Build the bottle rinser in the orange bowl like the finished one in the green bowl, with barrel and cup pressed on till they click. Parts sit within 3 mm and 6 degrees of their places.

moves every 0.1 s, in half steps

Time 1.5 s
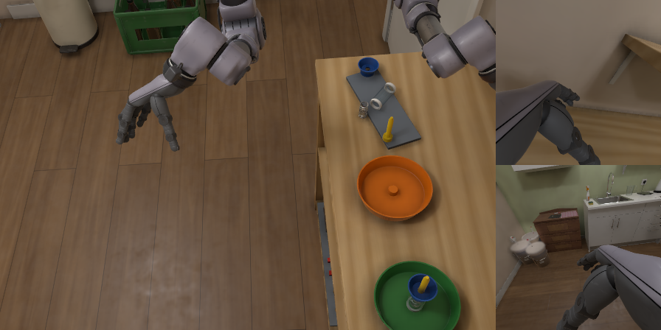C556 R435711410490578438406514532096t515488623i526605624m505606625r484606622l460602603e480720493 L623731417504567426405478475096t515512623i526395624m505394625r484394622l460398603e582720522

hold
B500497502
B500491508
B500482516
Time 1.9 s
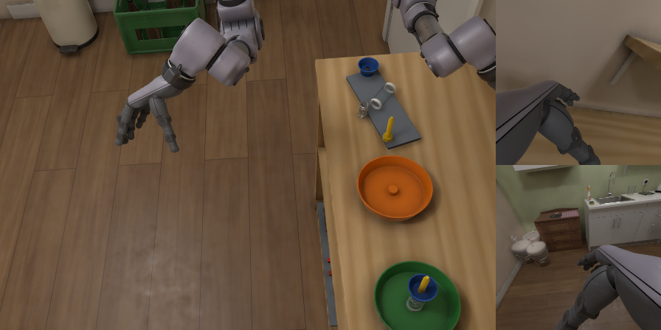C556 R434711408491578438406514531096t515488623i526605624m505606625r484606622l460602603e479720493 L623730419505567426406478474096t515512623i526395624m505394625r484394622l460398603e581720523

B500472525
B501463533
B501454540
B502447547
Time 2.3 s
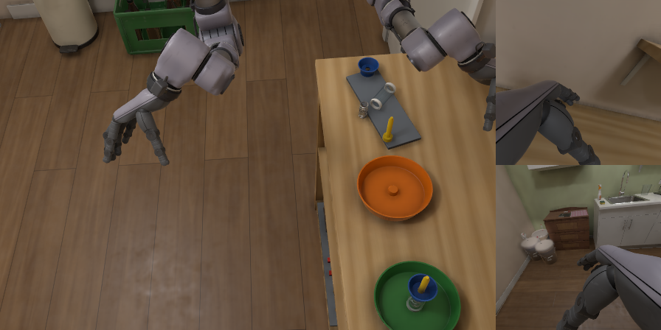C556 R429711398497578437403514521096t515488623i526605624m505606625r484606622l460602603e467720488 L615730428512567427409478465096t515512623i526395624m505394625r484394622l460398603e565720527

B502441552
B503437556
B503431561
B503430562
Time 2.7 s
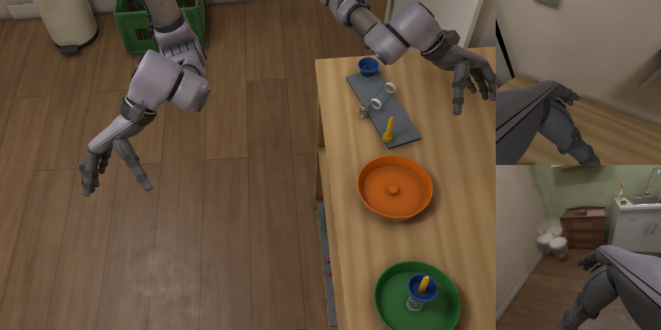C556 R422711381507578438401513505096t515488623i526605624m505606625r484606622l460602603e446720476 L601731442524567430416478450096t515512623i526395624m505394625r484394622l460398603e537720531

B504427564
B504427564
B504430562
B503434559
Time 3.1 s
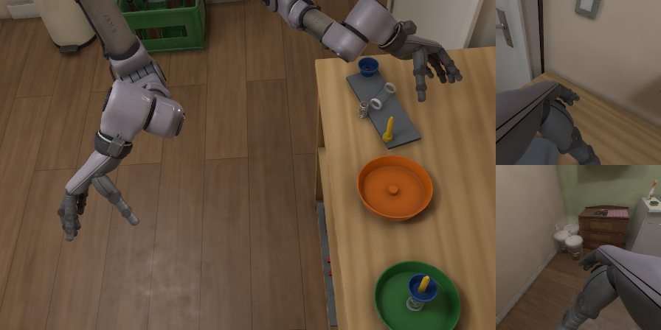C556 R419711361519578440402513487096t515488623i526605624m505606625r484606622l460602603e424720459 L583731454537567436427478436096t515512623i526395624m505394625r484394622l460398603e503720529

B503437557
B502440553
B502447546
B501455540
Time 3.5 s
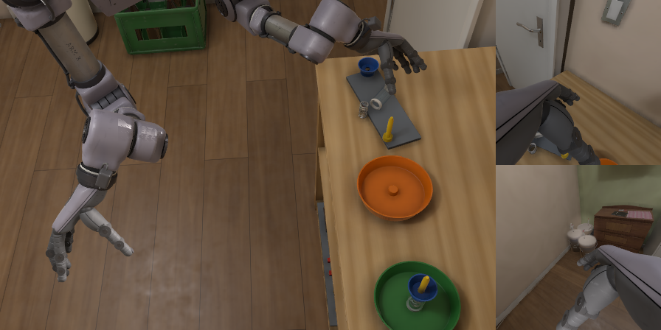C556 R418711345527578444405513472096t515488623i526605624m505606625r484606622l460602603e409720442 L568731461546567442437478425096t515512623i526395624m505394625r484394622l460398603e476720523

B501462534
B500471526
B500480518
B500490509
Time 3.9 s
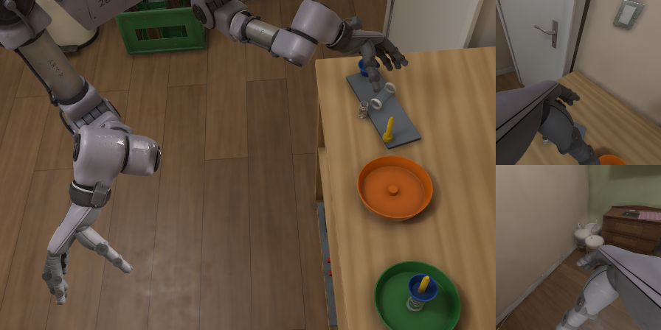C556 R419711338531578446407513466096t515488623i526605624m505606625r484606622l460602603e402720432 L560731463550567445443478421096t515512623i526395624m505394625r484394622l460398603e462720518

hold
hold
hold
hold
hold
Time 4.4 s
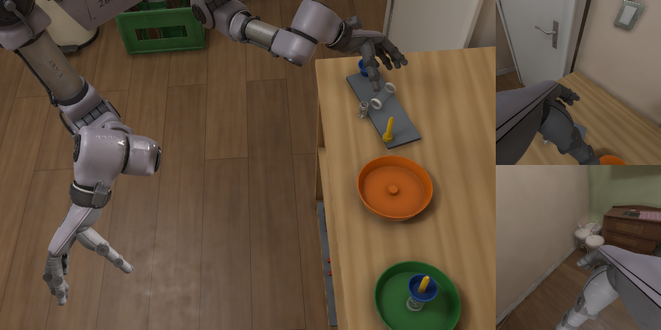C556 R419711338531578446407514466096t515488623i526605624m505606625r484606622l460602603e401720431 L560731463550567445443478421096t515512623i526395624m505394625r484394622l460398603e462720518

hold
Lr501511501l500502501
Lr504542494l505524507
Lr505563467l511553495
Lr503551447l512560467
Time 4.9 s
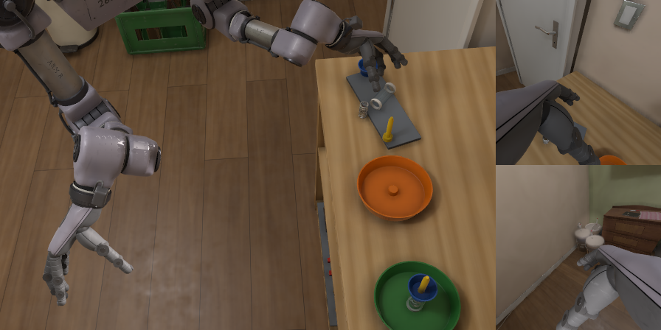C556 R419711338531578446407514466096t515488623i526605624m505606625r484606622l460602603e401720431 L560731463550567445443478421096t515512623i526395624m505394625r488437614l466425610e462720518

Lr501522457l507538454
Lr500504479l502510466
Lr500501493l499499485
Lr500500495l500499493
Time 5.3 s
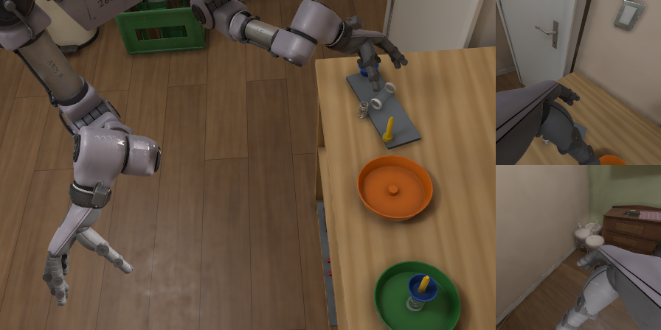C556 R419711338531578446407514466096t515488623i526605624m505606625r484606622l460602603e401720431 L560731463550567445443478421096t515512623i526395624m505394625r489461569l473462563e462720518

L501502502504504501500t500497501i500503501m500504500
L501506504510510499500t500493501i499507501m500507500
L504508507518518499500t500490501i499510501m500510500
L505512509525524499500t500489501i499510500m500511500
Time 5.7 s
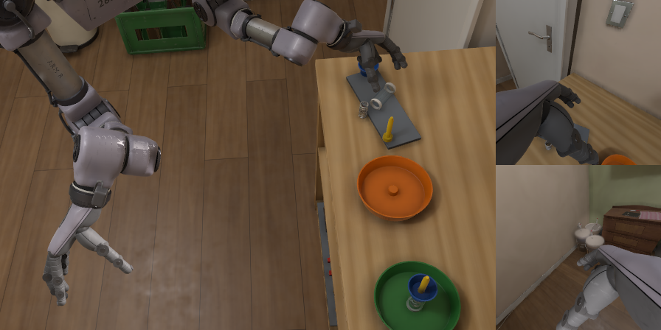C556 R419711338532578446407514466096t515488623i526605624m505606625r484606622l460602603e401720431 L560732464545572448435486425085t515504624i525404626m505402625r489460566l473462559e463720520

L505512511527526499500t500490500i499510500m500511500
L503514512527528499500t500489500i499510500m500511500
L503514510527528499500t500489500i499510500m500511500
L505514509529528500500t500489500i499510500m500511500
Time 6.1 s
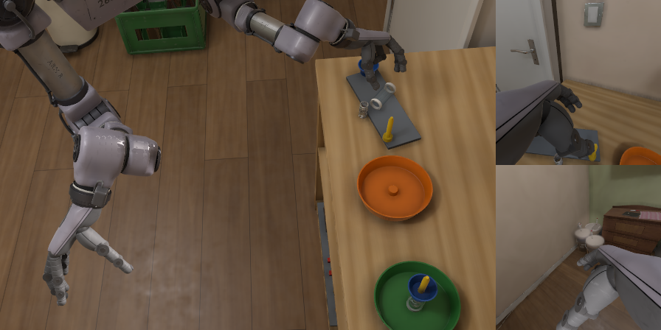C556 R419711338532578446407514466096t515488623i526605624m505606625r484606622l460602603e401720431 L561735467536582455421501438059t515491625i524417626m505417625r489460566l473462559e465718526

L505514509529526500500t500493500i500502500m500503500
L505514509527526499500t502472495i499512498m500513497r500500498l500500498
L503514510527526499500t500501500i500502500m500502500r500499500l500501500
L503514510529528498500t499503500i500502500r500500501l500500501
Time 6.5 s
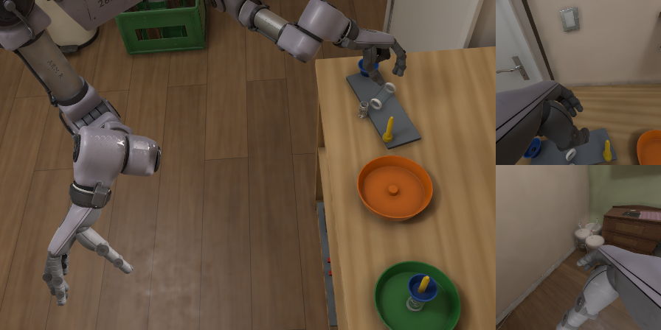C556 R419711338532578446407514466096t515488623i526605624m505606625r484606622l460602603e401720431 L561739469529590466411512456037t516477624i523424625m505425624r489460566l473463559e468717530

L503514510527528499500m500497501r500500501
L505514509527526499500m500499500
L505514509527526501500t500501500
L502516508527526501500
